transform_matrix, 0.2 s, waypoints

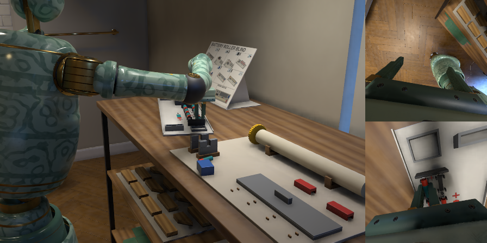R 607 -300 25, 0 0 -100, -67 75 0, 13. L 361 381 128, 0 0 -100, 0 -100 0, 110. Base. Camera -546 -1059 442, 77 56 -30, 59 -81 -1
right matrix: -0.746 -0.667 -0.001 0.607 -0.667 0.746 0.000 -0.300 0.001 0.000 -1.000 0.025; gripper: 0.013
left matrix: 1.000 -0.001 -0.001 0.361 -0.001 -1.000 0.001 0.381 -0.001 -0.001 -1.000 0.128; gripper: 0.110
base: 0.000 0.000 0.000

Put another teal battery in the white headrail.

right matrix: -0.746 -0.666 0.001 0.607 -0.666 0.746 -0.003 -0.300 0.001 -0.003 -1.000 0.027; gripper: 0.000
